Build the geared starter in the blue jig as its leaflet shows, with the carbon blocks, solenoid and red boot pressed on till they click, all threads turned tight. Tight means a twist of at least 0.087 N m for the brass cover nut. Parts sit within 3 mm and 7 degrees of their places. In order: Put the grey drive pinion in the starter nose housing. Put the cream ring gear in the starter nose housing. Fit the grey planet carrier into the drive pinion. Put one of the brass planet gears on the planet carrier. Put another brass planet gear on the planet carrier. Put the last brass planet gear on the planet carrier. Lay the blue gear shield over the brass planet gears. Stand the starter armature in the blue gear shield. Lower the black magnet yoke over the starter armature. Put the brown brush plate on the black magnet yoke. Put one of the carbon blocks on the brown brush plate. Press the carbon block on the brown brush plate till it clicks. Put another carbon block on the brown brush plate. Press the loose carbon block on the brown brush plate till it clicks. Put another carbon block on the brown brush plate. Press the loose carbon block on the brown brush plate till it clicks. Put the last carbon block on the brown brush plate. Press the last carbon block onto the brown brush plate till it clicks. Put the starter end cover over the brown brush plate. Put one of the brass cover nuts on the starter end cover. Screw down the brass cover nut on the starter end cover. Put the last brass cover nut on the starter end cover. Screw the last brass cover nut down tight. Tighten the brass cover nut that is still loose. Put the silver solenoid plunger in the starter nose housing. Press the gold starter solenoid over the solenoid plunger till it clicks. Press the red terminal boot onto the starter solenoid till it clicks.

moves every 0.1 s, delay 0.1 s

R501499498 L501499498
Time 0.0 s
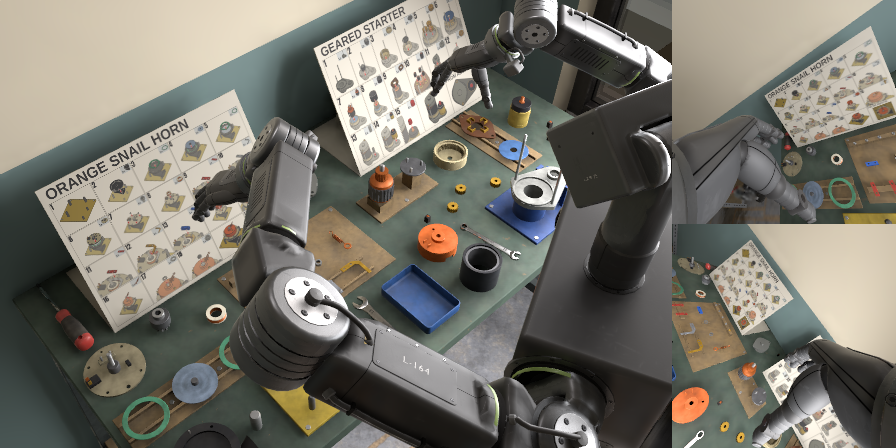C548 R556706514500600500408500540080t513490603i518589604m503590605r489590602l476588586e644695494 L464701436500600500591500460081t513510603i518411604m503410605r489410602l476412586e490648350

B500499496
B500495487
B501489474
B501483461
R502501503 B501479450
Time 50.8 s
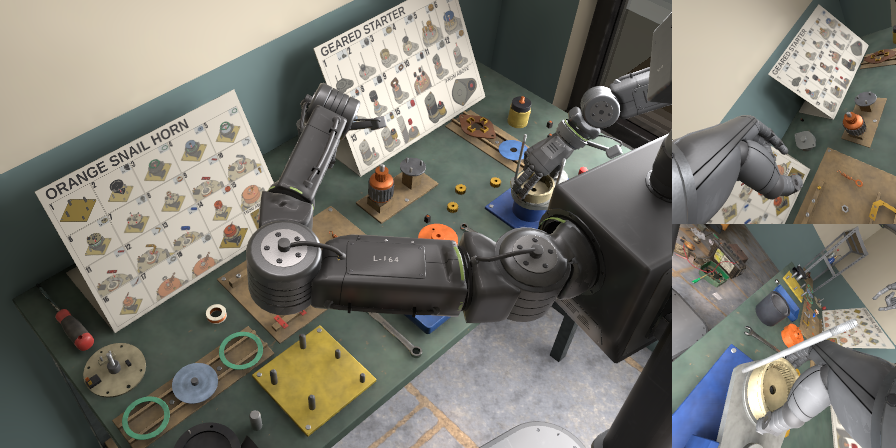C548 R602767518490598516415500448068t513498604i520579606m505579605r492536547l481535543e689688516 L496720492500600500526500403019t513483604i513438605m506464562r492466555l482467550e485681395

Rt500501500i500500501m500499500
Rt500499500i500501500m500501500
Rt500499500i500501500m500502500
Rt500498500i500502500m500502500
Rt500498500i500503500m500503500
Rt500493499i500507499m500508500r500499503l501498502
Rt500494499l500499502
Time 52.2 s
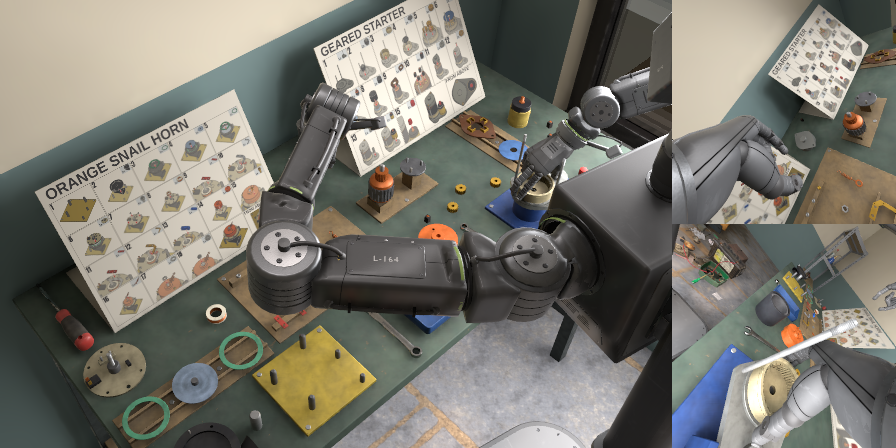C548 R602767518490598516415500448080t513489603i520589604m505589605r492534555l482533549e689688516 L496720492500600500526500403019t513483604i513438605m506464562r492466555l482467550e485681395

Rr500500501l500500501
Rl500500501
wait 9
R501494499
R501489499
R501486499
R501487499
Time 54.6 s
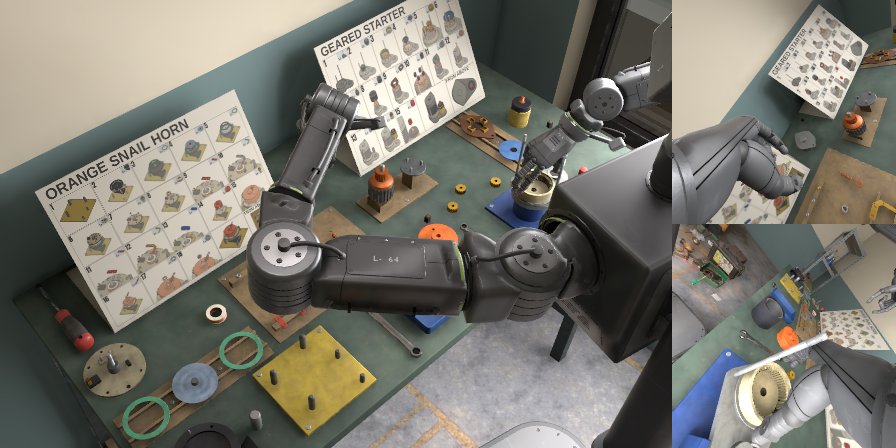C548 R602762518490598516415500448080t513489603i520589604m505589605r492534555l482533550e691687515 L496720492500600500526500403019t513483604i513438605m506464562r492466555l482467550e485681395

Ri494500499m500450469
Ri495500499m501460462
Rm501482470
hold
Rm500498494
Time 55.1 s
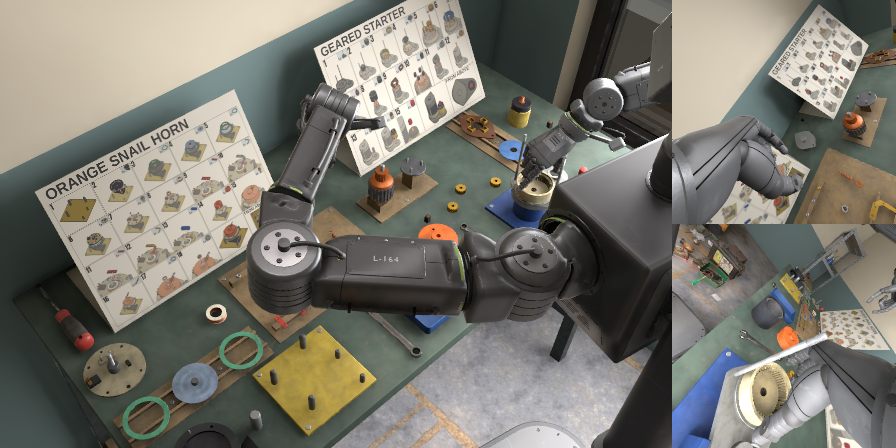C548 R602762518490598516415500448059t513489603i513585605m505537568r492534555l482533550e691687515 L496720492500600500526500403019t513483604i513438605m506464562r492466555l482467550e485681395

Rm500500496
hold
R500497499
R500485499m500500499
R500470499
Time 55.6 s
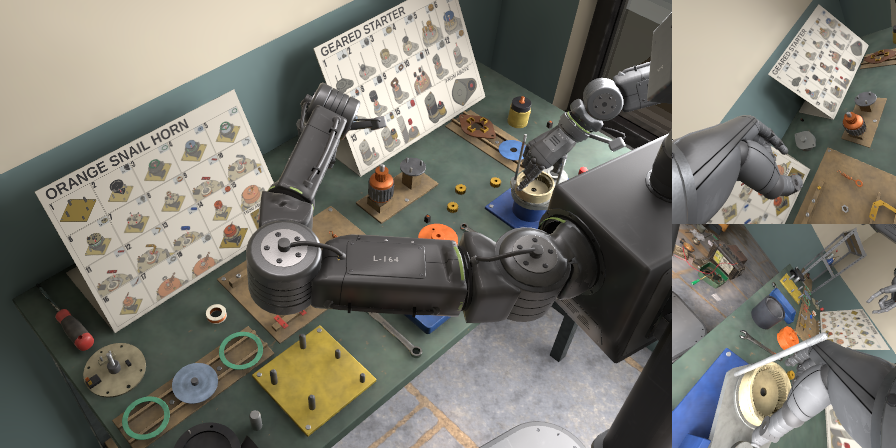C548 R602761518490598516415500448059t513489603i513585605m505537563r492534555l482533550e691686515 L496720492500600500526500403019t513483604i513438605m506464562r492466555l482467550e485681395

R499452500e507482495
R496442501t500502501i500502500
R482443506t500501500i500503499
R466453511t500502501i500501500
R450469517
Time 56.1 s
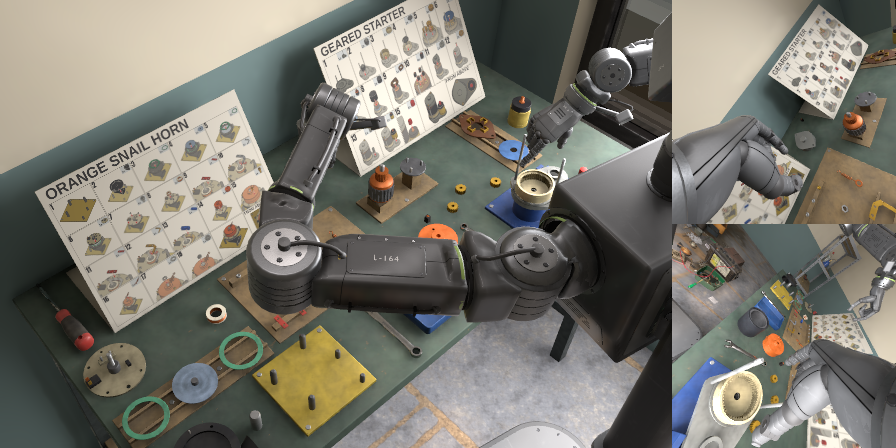C548 R600743519490598517415500448059t513490603i513587605m505537562r492534555l482533550e693680514 L496720491500600500526500403019t513483604i513438605m506464562r492466555l482467550e485680395

R440484521t499503501i499498501e441487524
R435494522e435492522
R434498522501500501500t500504501i500497501e433498518
R434499522t500506501i500496501e434502513
R434500522t500511502i500490502m500500498r500500498l500500498
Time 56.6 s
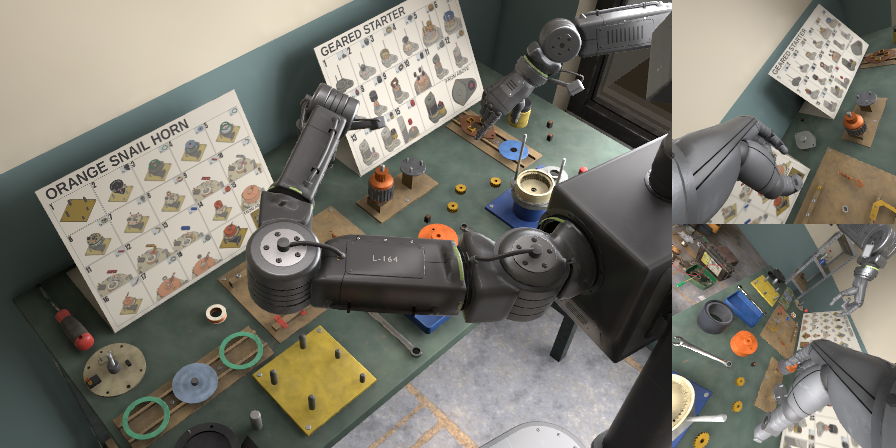C548 R572735529491598516415500448054t512494605i513585605m505537562r492534555l482533550e663676524 L496720492500600500526500403019t513483604i513438605m506464562r492466555l482467550e485681395

R434502522502501501500t500501500i500498500m501500500r499500500l501500500
R436507522t500506501i500494501m500500499r500500499l500500499
R445522519t500496499i500503499m500500501r500500501l500500501
R457539515t500504500i500496500e448530492
R475555509t500512501i500488501m500500498r500500498l500500498
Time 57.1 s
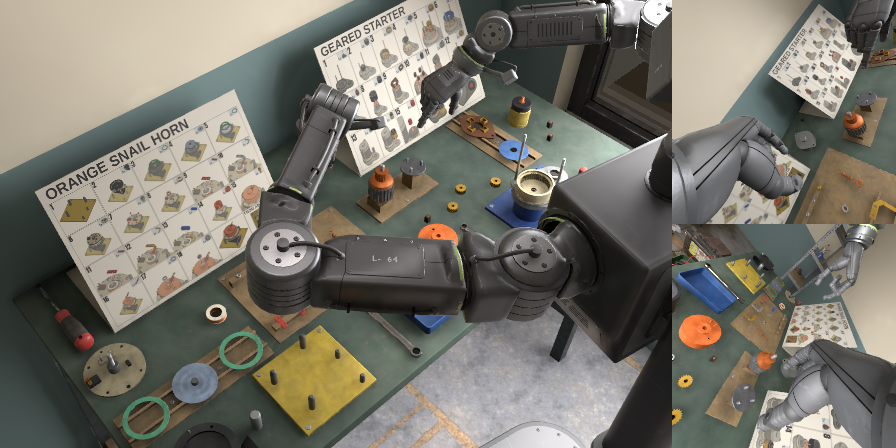C548 R546739538491598517415501448045t513500606i513578606m505537562r492534555l482533550e636683523 L495720491500600500526500403019t513483604i513438605m506464562r492466555l482467550e485681395

R489562504t500499500i500500499m500500501r500500501l501500500
R499557501t500494499i500507499m500500501r500500501
R502546500l500500501
R503528499l500500501
R502513499501500501500
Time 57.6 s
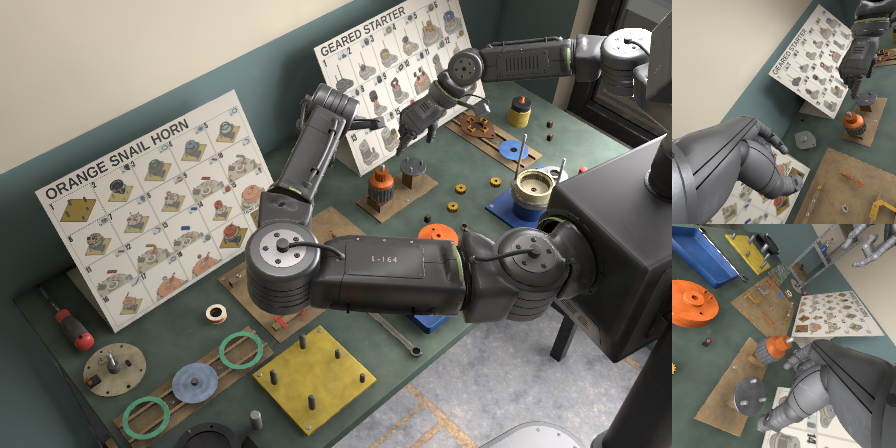C548 R541762539490598517415501448048t512498605i513581606m505537563r492534556l482533550e630697521 L496720492500600500526500403019t513483604i513438605m506464562r492466555l482467550e485681395

hold
hold
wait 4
R502500500
hold
hold
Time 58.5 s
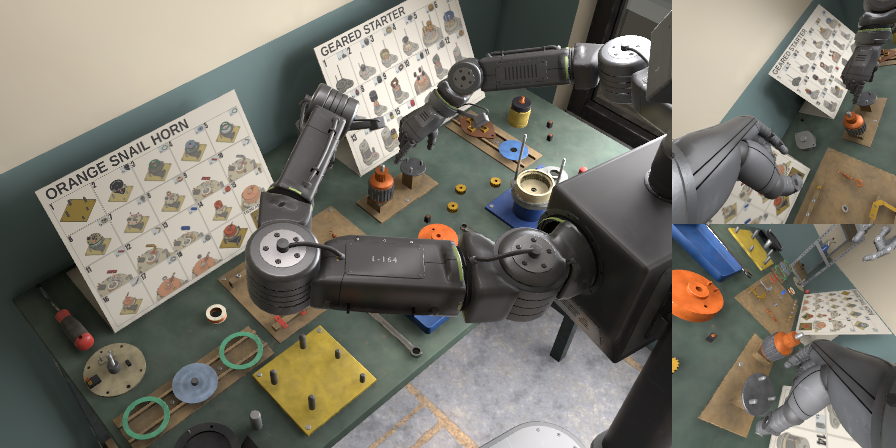C548 R541764540490598518415500448049t513497605i513582606m505537563r492534556l482533550e630698521 L496720491500600500526500403019t513483604i513438605m506464562r492466555l482467550e485681395

R502499499
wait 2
R501506500
R501514500
R501520500e493512495
R502521499
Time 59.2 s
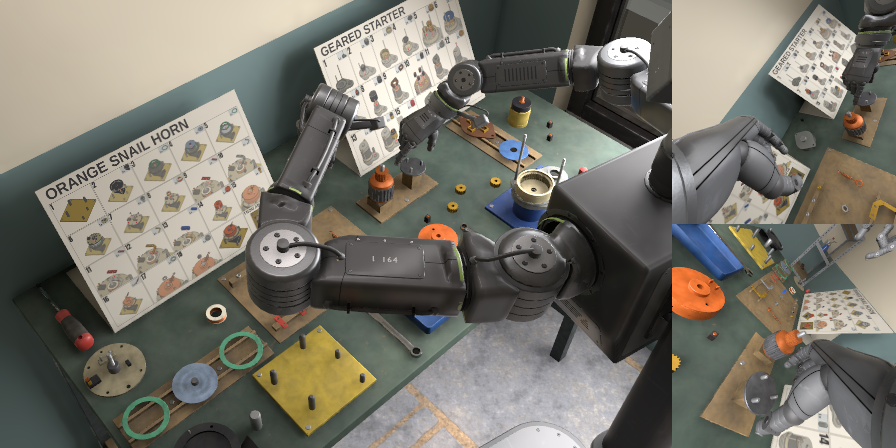C548 R541767540490598518415500448049t513497605i513582606m505537563r492534556l482533550e629700520 L496720491500600500526500403019t513483604i513438605m506464562r492466555l482467550e485681395

R502517499
R502513499
hold
R501503499
hold
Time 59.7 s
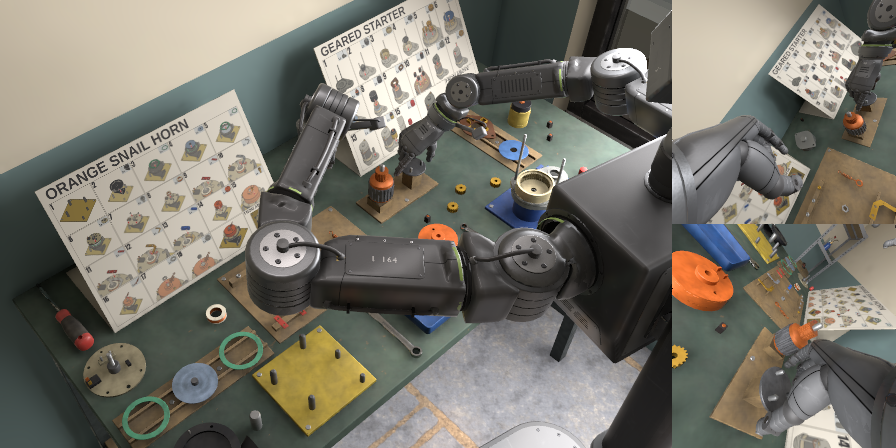C548 R541773540490598518415500448049t513497605i513582606m505537563r492534556l482533550e628703519 L496720491500600500526500403019t513483604i513438605m506464562r492466555l482467550e485681395

Rt500501500i500498500
Rt500504500i500496500
Ri500496500
Ri500496500
Rt500503500i500496500
Rt500503500i500496500
Ri500496500
Rt500503500i500496500
Ri500496500
